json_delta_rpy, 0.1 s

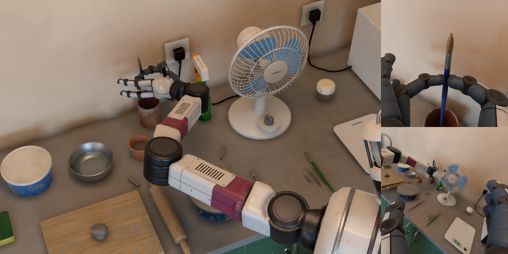R 352 -64 411, 25 96 -7, 90 -21 37, 126, tips 0 -75 145, 23 74 147, 0 74 147, -23 74 147. L 494 839 206, 29 95 -11, 96 -29 1, 2, tips 0 14 128, 23 -82 143, 0 -7 131, -23 -82 143. Camera -763 87 1469, 63 29 -72, 39 -92 -3

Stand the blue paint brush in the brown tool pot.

{"left": {"position": {"x": 0.7, "y": 0.4, "z": -14.5}, "grip": 0.00}}
